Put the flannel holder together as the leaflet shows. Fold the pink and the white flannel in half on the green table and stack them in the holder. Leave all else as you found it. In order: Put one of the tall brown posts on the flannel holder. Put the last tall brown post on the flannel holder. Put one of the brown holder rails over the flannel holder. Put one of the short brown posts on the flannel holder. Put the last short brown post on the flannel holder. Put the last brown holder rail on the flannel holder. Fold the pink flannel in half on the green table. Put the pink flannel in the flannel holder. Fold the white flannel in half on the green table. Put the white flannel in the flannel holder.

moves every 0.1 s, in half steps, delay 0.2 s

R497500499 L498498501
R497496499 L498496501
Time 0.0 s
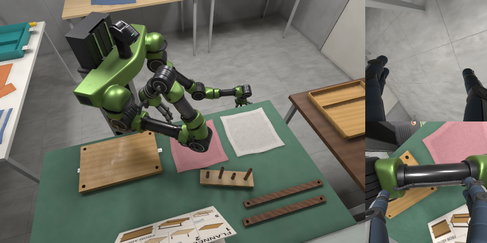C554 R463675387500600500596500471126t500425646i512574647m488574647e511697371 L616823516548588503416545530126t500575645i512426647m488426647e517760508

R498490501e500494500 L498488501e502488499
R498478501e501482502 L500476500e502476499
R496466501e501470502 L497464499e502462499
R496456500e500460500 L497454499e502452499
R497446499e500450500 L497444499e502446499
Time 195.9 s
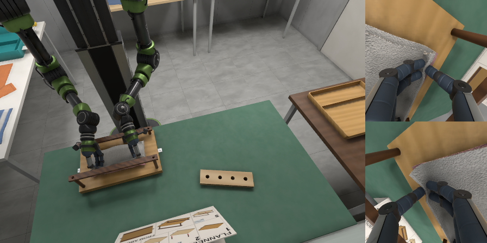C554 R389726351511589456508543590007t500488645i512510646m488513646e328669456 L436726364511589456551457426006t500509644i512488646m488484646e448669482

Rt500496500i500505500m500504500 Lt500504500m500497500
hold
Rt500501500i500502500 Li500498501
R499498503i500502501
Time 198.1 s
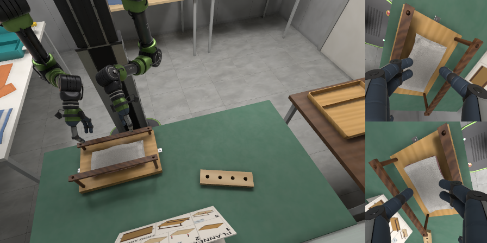C554 R383688375505598481506519598045t500468645i512531647m488531647e323667459 L430688387505598481553481417046t500532645i512469647m488469646e450669486

L499488509
R499496503501500502500 L500496504
R499498503
hold
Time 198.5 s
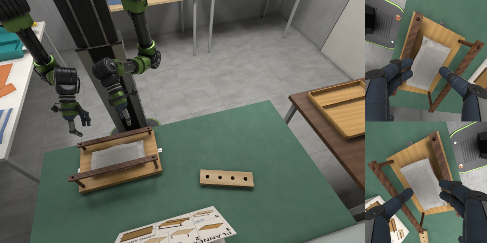C554 R382683378504599486506513599045t500468645i512531647m488531647e325668457 L429683390503599486554487417046t500532645i512469647m488469646e449669483

L499508498503494501500t500492500i500509500m500508500
L500520494507482506500t500488500i500512500m500512500
L497536486511466511500t500488500i500512500m500512500
L495552481513452517500t500489500i500511500m500512500
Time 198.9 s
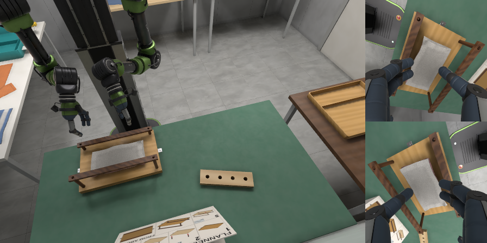C554 R382683378503599486506514599045t500468645i512531647m488531647e325668457 L429684390503599487555488418039t500529645i512472647m488472647e449669482

L493562477516442520500t500492497i500507498m500506498
L493568477519438521500t500498500i500503500m500502500
L495570476519436521500t500494498i500505498m500505498
L495572476519434521500t500484494i500513496m500513496
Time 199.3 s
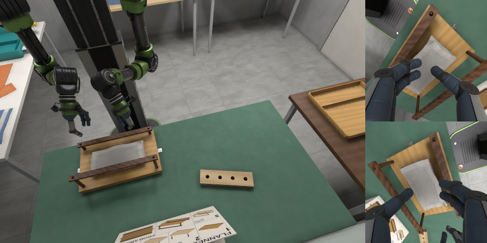C554 R382683378503599486506514599045t500468645i512531647m488531647e325668457 L428693387495600496577501437014t500516644i512485646m488485646e446670476

L496570478519434521500t500499500i500502500m500501500
L496570478519436521500t500491496i500508497m500508497
L497566482518444519500t500509504i500494503m500494503
L498562490514456514500
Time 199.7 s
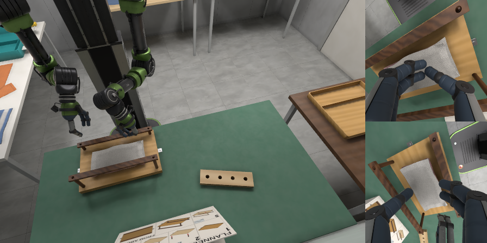C554 R382683378503599486506514599045t500468645i512531647m488531647e325668457 L427706382483598503595518473000t500508642i512491644m488491644e443670467

L501558497508470510500t500508504
L504558505
L506558511
L508558516
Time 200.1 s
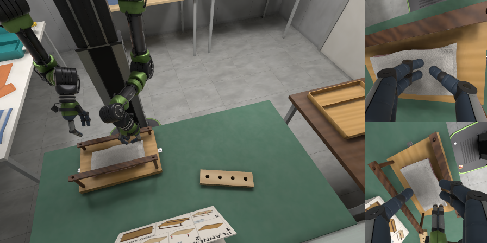C554 R382683378503599486506514599045t500468645i512531647m488531647e325668457 L426717380473596505596527499010t500514645i512487647m488487646e442669461

L512546519
L515530522
L518516525
L519508527
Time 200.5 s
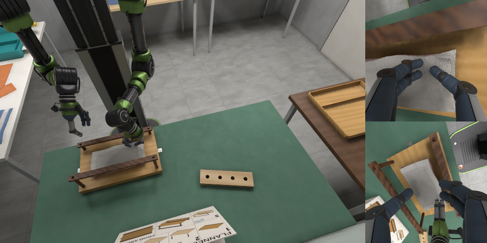C554 R382683378503599486506514599045t500468645i512531647m488531647e325668457 L428726383473596505596527500012t500515646i512487647m488486647e443669464

L520504529
L519504527
L515502522
L509502514
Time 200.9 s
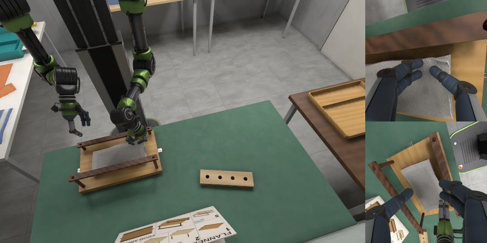C554 R382683378503599486506514599045t500468645i512531647m488531647e325668457 L431728387473596505596527500011t500515645i512487647m488486647e444670469

hold
L501500504t500501500
hold
hold
Lt500502501
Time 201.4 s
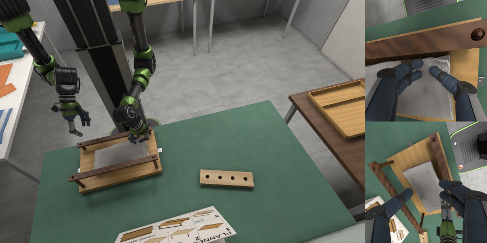C554 R382683378503599486506514599045t500468645i512531647m488531647e325668457 L433728389473596505596527500011t500514645i512487647m488486647e444670472

hold
L501500504
hold
hold
Lt500502500
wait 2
L500480500t500511501i500491500m500492500
L500458496t500522500i500483500m500483500
L502440493t500524499i500484500
L503430492500502500500t500513499
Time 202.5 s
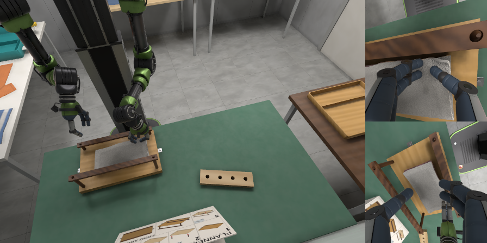C554 R382683378503599486506514599045t500468645i512531647m488531647e325668457 L433728389473596505596527500014t500517645i512485647m488485647e444670472

L502420499496516495500t500501500
L501408504492530490500t500495501
L500396511485546484500i500499500
L499386515485556482500
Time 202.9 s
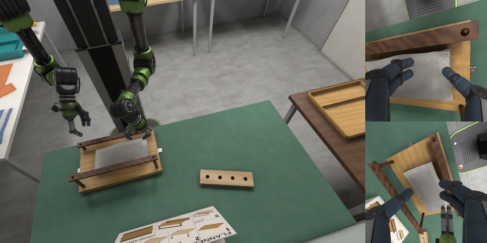C554 R382683378503599486506514599045t500468645i512531647m488531647e325668457 L434716388474596505596526497050t500537645i512470647m488470647e444670470

L498382518484560480500t500499500
L500388517484556480500
L501406513485548484500
L500430511489536487500
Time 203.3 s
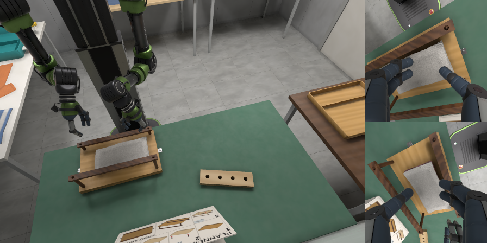C554 R382683378503599486506514599045t500468645i512531647m488531647e325668457 L434697390485599503593515466046t500532646i512469647m488469647e445670473

L500458506493522492500
hold
hold
L499498503
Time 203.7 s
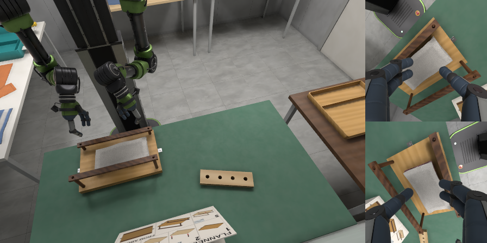C554 R382683378503599486506514599045t500468645i512531647m488531647e325668457 L434684391493600498583504444046t500532646i512469647m488469647e445670474

hold
hold
hold
hold
